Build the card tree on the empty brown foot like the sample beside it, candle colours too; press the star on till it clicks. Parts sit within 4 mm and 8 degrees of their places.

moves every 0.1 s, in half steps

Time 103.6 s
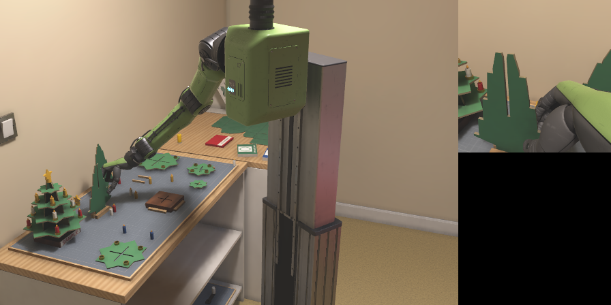C523 R384717673469586459411490544014t515531624i523560625m506560625r490540566e473630672

Rt500504500i500496500m500496500
Rt500504500i500496500m500496500
Rt500504500i500495500m500496500
Rt500504500i500495500m500496500
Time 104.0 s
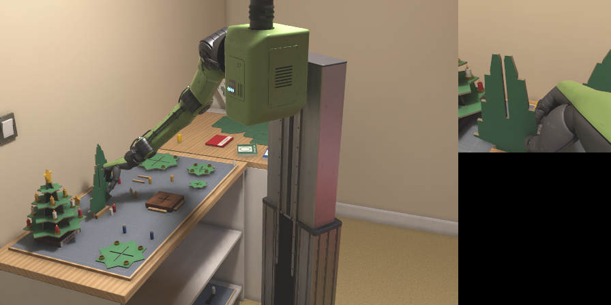C523 R384717673469586459411490544006t515535624i523556625m506556625r490540566e473630672

Rt500504500i500495500m500495500
Rt500504500i500499500m500501500
Rt501509497i499495498m500496498
Rt503527487i497487493m499487492r500500497
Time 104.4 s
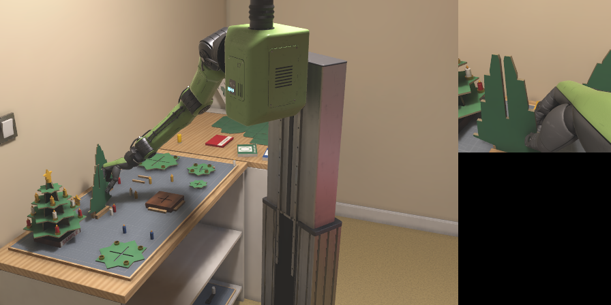C523 R384717673469586459411490544000t515539624i524553626m506554625r490540566e473630672

Rt506540475i494478488m498479486
Rt507542472i494477487m498478485r500500497
R500498500t507542473i493477488m499478486r500500497
Ri493476487
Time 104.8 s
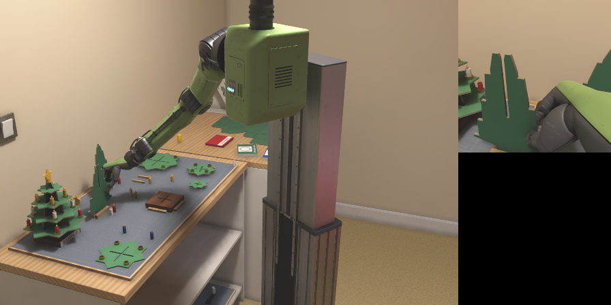C523 R384717673469586459411490544000t515541623i524553625m506553625r490540562e473630672

Rr500500497
Rr500501497
hold
R500498500r500501497
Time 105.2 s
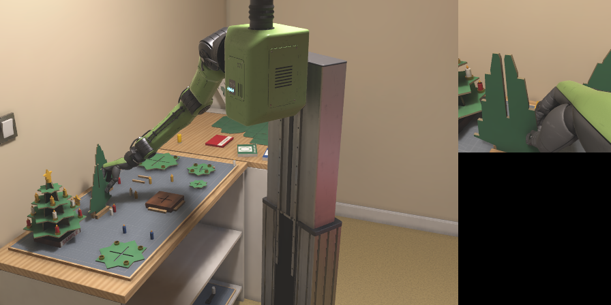C523 R384717673469586459411489544000t515540623i524552625m506553625r490541559e473630672

R500490502
R498480500500500498500
R496466496504498494500r500501499
R494458492508498492500
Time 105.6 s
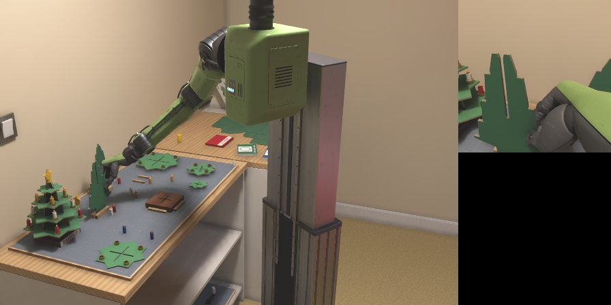C523 R383712673472587460411491544000t515540623i524552625m506553625r490542557e473627675

R496464492508500494500
R498478492506500496500
R500490494
hold
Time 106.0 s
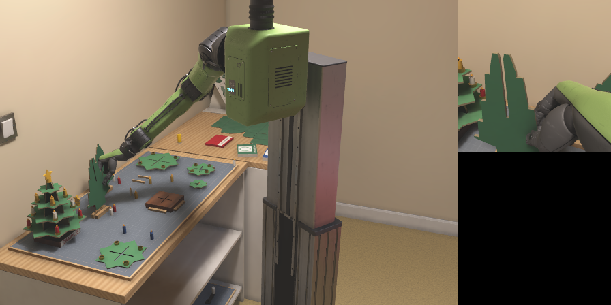C523 R383708671474589463410492543000t515540623i524552625m506553625r490542556e473621679

hold
hold
R504490498500496498500
R512478490500492494500
R526470472500486490500
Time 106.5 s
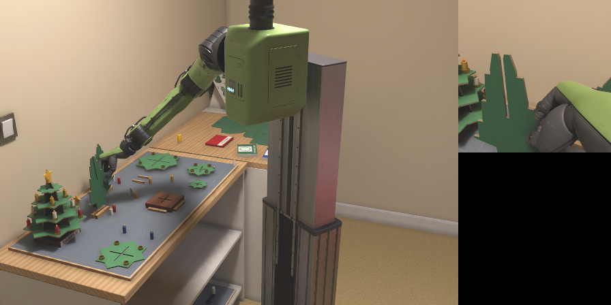C523 R384706670478590463409494540000t515540623i524552625m506553625r490542556e472617681

R543470450498478486500
R555480431496470486500
R561492423494468488500
R555498429492470492500
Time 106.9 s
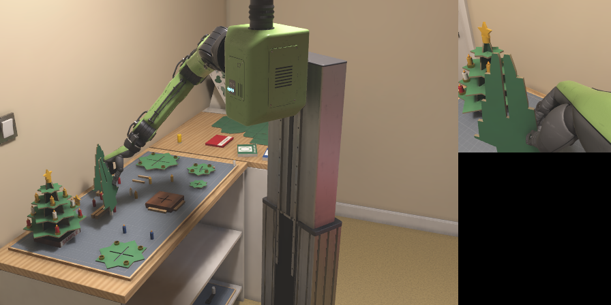C523 R396703656494590457402503521000t515540623i524552625m506553625r490542556e471607686

R545498440494476496500
R530498460496482498500
R520498476496490498500
R510498490
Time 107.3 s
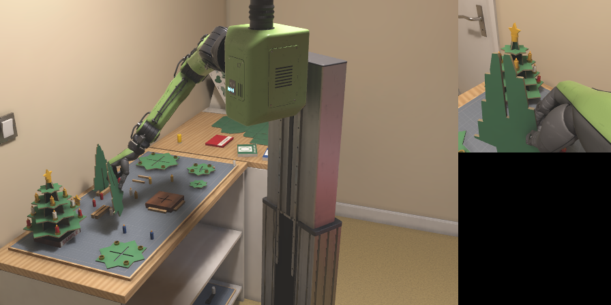C523 R402702649500589454401505510000t515540623i524552625m506553625r490542556e472605687

R504500496498498500500
R500500500
R500500500500500500500
hold
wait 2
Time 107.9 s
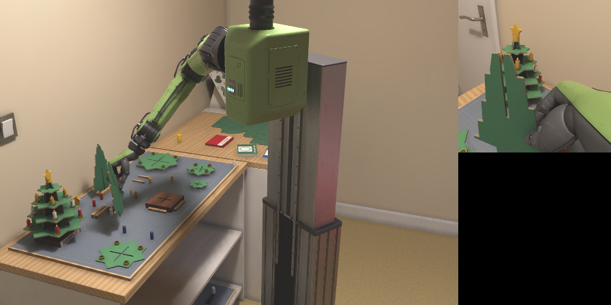C523 R402702648500589454401505510000t515540623i524552625m506553625r490542556e472605687

B500500492
B500500478
B500500461
R502500504 B500500447
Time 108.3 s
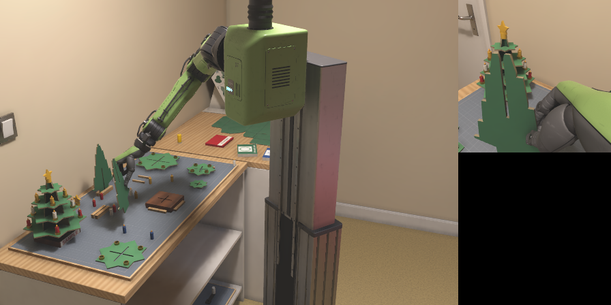C523 R407702658497589454402505517000t515540623i524552625m506553625r490542556e478605690

B500500436
B500500428
B500500425
B500500426
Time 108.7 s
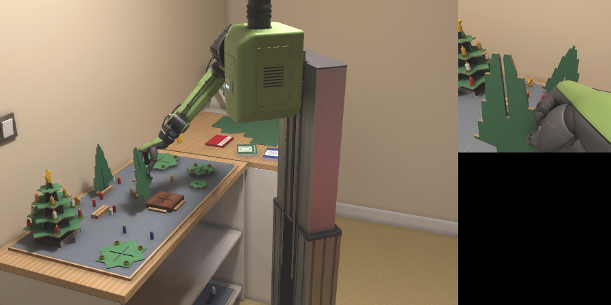C523 R425703682487589456407505537000t515540623i524552625m506553625r490542556e500605699

B500500431
Ri493475486r500501499 B500500439
B500500450
B500500464
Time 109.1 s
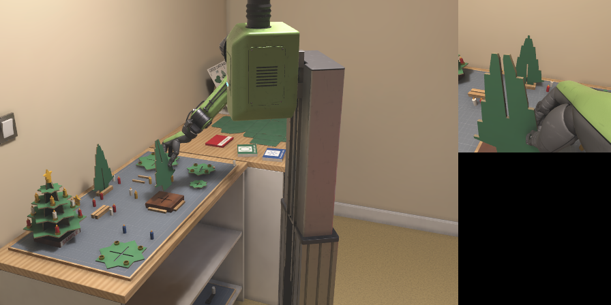C523 R443702699480589459415505552000t515540623i524552625m506553625r490543556e521605703

B500500480
R496498497
hold
hold
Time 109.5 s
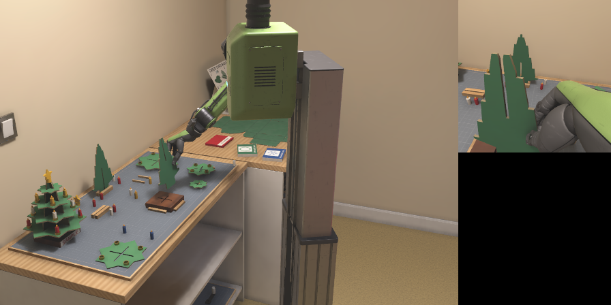C523 R445702700479589459416505554000t515540623i524552625m506553625r490543555e525605703

hold
hold
R496500491499498503500
R491500482497494508500
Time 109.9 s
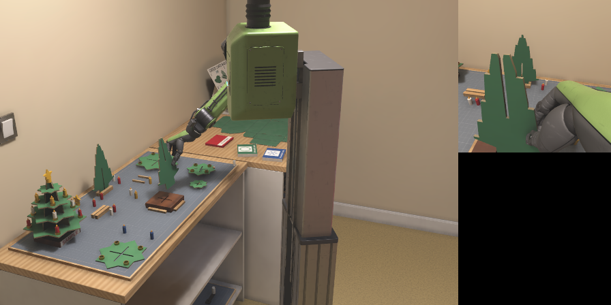C523 R444702699478588458415504553000t515540623i524552625m506553625r490543555e525606703

R485500469494490514500
R482500462494488519500
R484500468496490515500
R489498478498494510500
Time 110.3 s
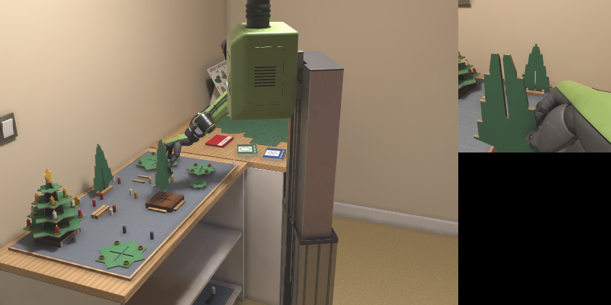C523 R441702693473584454411497546000t515540623i524552625m506553625r490543555e527612700

R495498489498496505500
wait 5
R500500500
hold
hold
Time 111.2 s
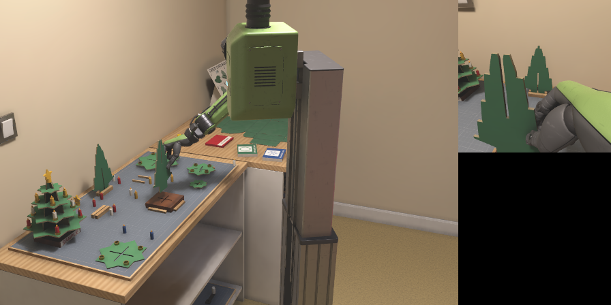C523 R440702692472584453411495545000t515540623i524552625m506553625r490543555e528613699

hold
R500504500
R500514500e500514500
R500526500e500526500
R500526500e500526500
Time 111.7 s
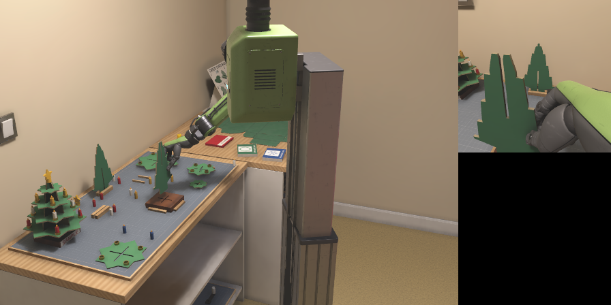C523 R440705692472584453411495545000t515540623i524552625m506553625r490543555e528616699

R500516500i493474485m498479487e500516500
hold
hold
hold
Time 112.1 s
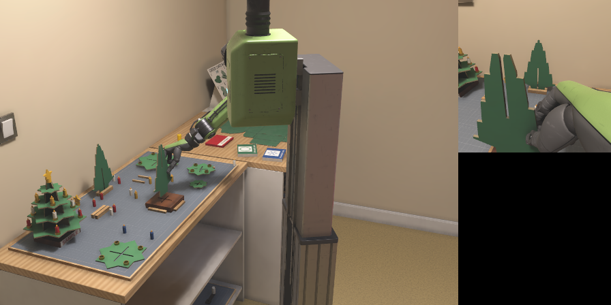C523 R440707692472584453411495545000t515540623i523552625m507553625r490543555e528618699

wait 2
R497498499
hold
R499498498
hold
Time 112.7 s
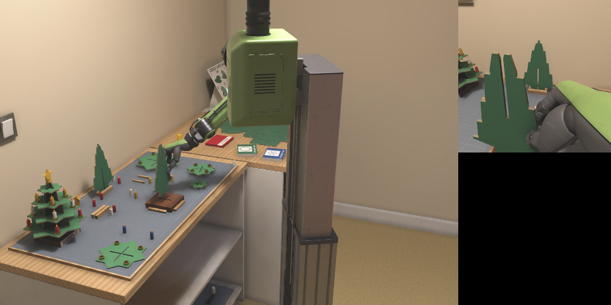C523 R440707692472584453411496545000t515540623i523552625m507553625r490543555e527618699

hold
R504508498503500501500
R506514495503502501500
R508516494503502501500
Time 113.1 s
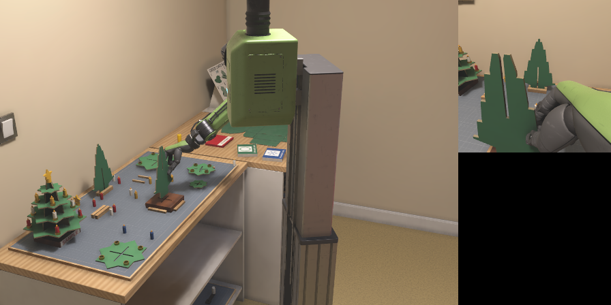C523 R441709691471584454411495546000t515540623i523552625m507553625r490543555e528620698

R506514495503502501500
hold
R499504498503500501500
R500500500
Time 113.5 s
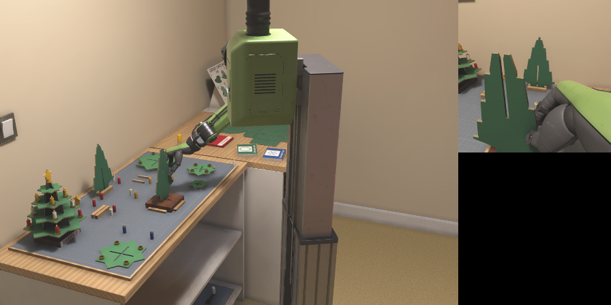C523 R441710691471585456411493546000t515540623i523552625m507553625r490543555e530622697

R500500500500500500500
hold
R502502499
R501504497502500499500
hold
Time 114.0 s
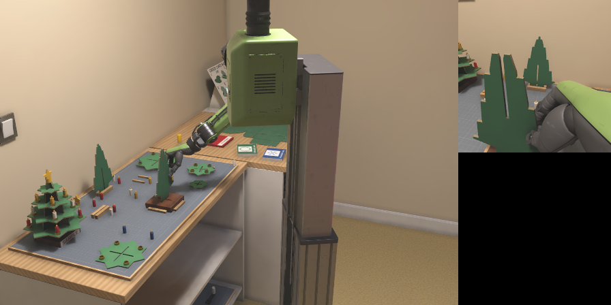C523 R442711691471585456412493546000t515540623i523552625m507553625r490543555e530622696

R499502498503500501500
R501506497503500501500
R502510495504500500500
hold
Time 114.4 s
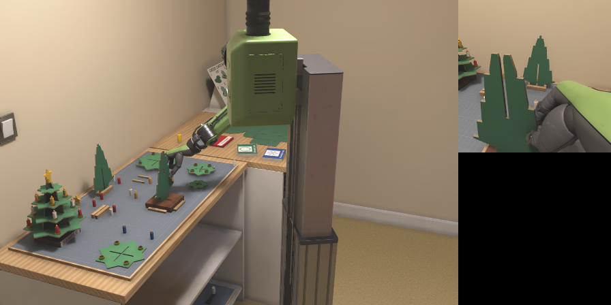C523 R442712691470586458412492546000t515540623i523552625m507553625r490543555e530624695

hold
hold
R500504500
R500510500e499512498
R500516500e500518500
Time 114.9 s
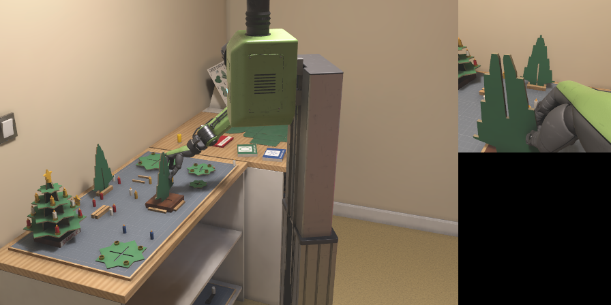C523 R442713690470586459412491546000t515540623i523552625m507553625r490543555e531625695

R498514501500500500500
hold
hold
hold
Rt507540475i494476486
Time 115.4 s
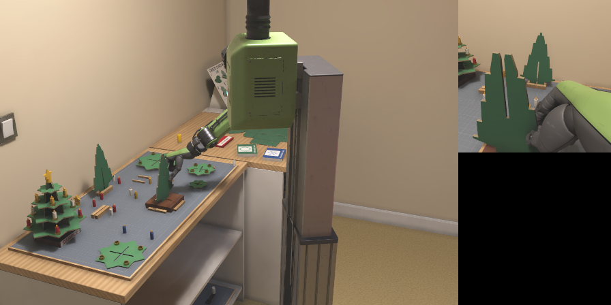C523 R442715690470586459412491546000t515540623i523552625m507553625r490543555e531627695

Rt503521491i497488495m498490495
Rt500499500i500501500m500500501
Rt500498500i500502500m500502500
Rt500498500i500503500m501503500
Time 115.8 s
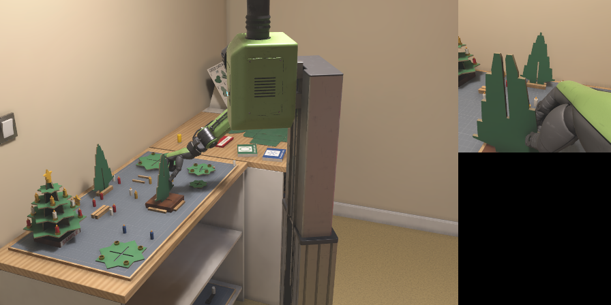C523 R442715691470586459412491546001t515538624i523554626m506554626r490543555e531627695

Rt500497500i500503500m501504499
Rt500492500i500509500m500509500r500499503
Rt500487500i500513500m500513500r500497506
Ri500512500r500498507
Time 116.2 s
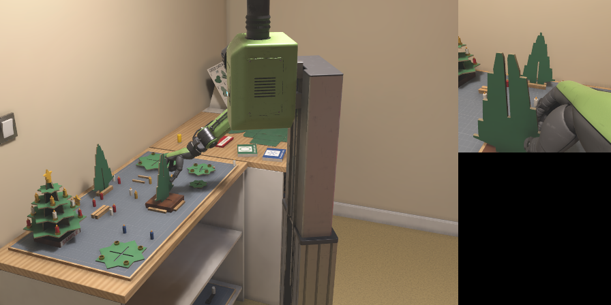C523 R442715690470586459412491546017t515531624i523562625m507563625r490542558e531627695

Rr500498506
Rt500498501r500500505
hold
Rr500500502
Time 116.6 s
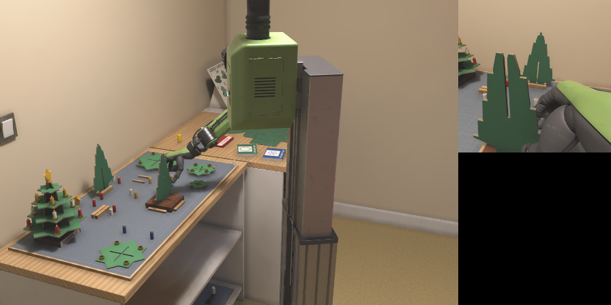C523 R442715690470586459412491546030t515524624i523569625m507569625r490540565e531627695

R502494504499498498500
R504484509497496495500
R510472515494494492500
R511464519492490488500
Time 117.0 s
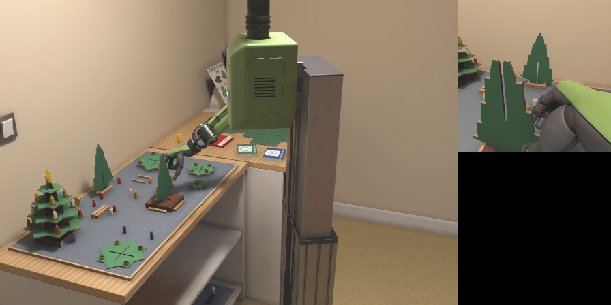C523 R443712692473586457411495544030t515524625i523569625m507569625r490540566e529622698

R508460521491488487500
R502460523491488487500
R486468531501492493500t500497500i500503500m500503500
R464478544519496502500
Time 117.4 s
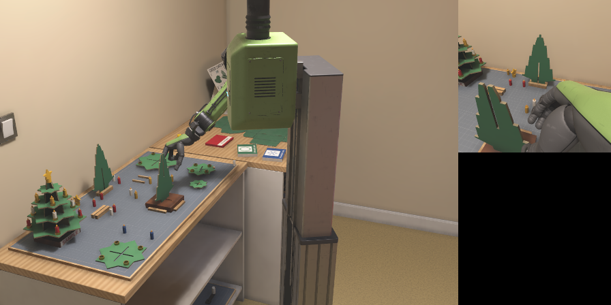C523 R443704697484586452407503538031t515524625i523570625m507570625r490540566e521609705

R446482553531500509500
R440482560537502511500
R440478565538504510500
R441474567539504507500
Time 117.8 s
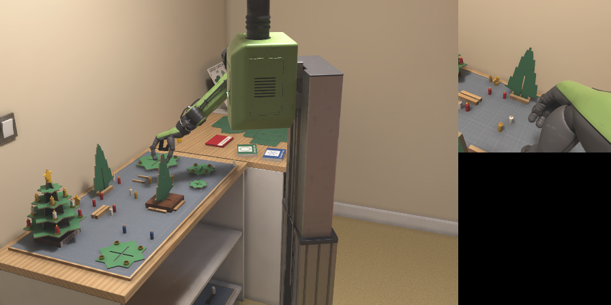C523 R432701710478594473408489537036t515522625i523572625m507572625r490540566e517609705

R444468568539506507500
R447464568538506506500
R451460568540508505500
R452456570539510503500
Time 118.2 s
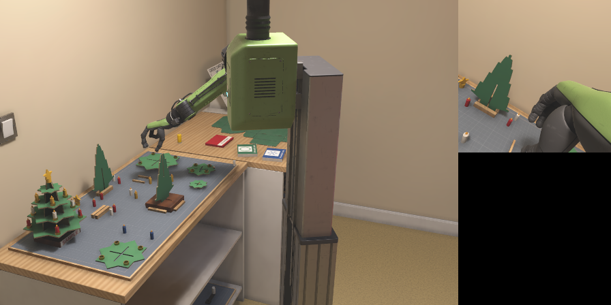C523 R421694726474596501410475536036t515522625i523572625m507572625r490540566e513610706

R455450571539510503500
R459448571538512501500
R466444572538514499500
R471440572537516498500
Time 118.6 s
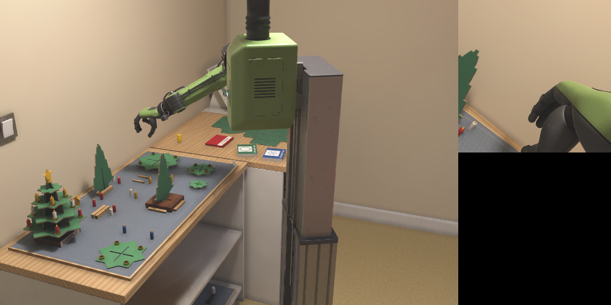C523 R413683741474592529413465535036t515522625i523572625m507572625r490540566e508610706

R475434572536516496500
R482434571535518494500
R487430569533520490500
R495428567532524489500
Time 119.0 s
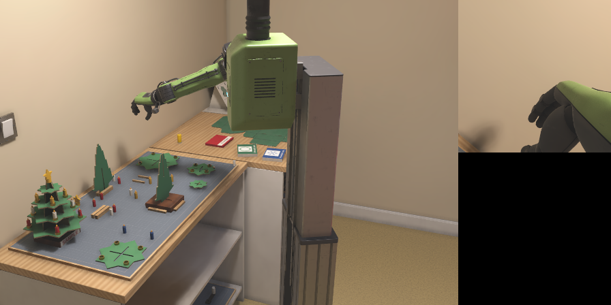C523 R409669757484583553416460537036t515522625i523572625m507572625r490540566e504610705

R501424566530524488500
R508424563527526487500
R516422559523528484500
R523420556520530481500
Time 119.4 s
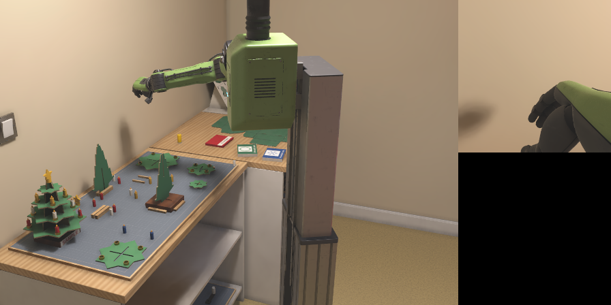C523 R412654771503572570420460544036t515522625i523572625m507572625r490540566e499610705

R531422549517530480500
R542424544514530478500
R547426537511530477500
R553430530505532478500
